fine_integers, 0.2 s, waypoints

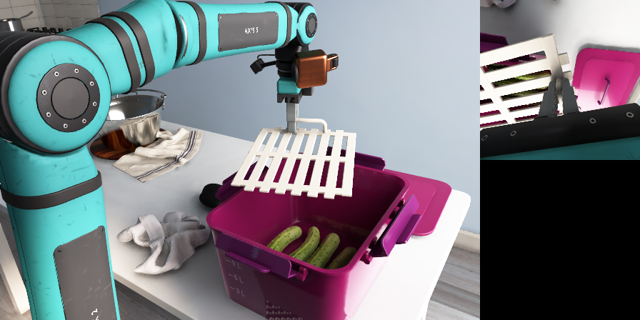R 492 -419 257, 1 0 -100, 91 -42 1, 9. Camera -358 -194 606, 89 -10 -44, -14 -99 -6
49181,-41857,25723,26380,16884,143,878

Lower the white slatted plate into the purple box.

43511,-44049,25665,27936,14384,-26,0
